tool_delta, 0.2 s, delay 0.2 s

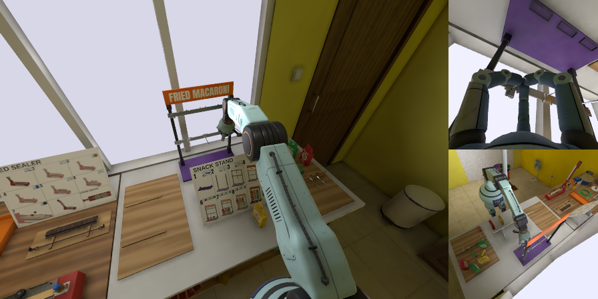R -2 573 773, -14 93 34, -95 -3 -32, 1, tips 0 -10 132, 7 4 132, -5 4 132. Base. Camera 1578, 0 66 75, 100 0 0

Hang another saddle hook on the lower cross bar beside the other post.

R502500504499501500499t500505497i494495496m506495495 B500500500
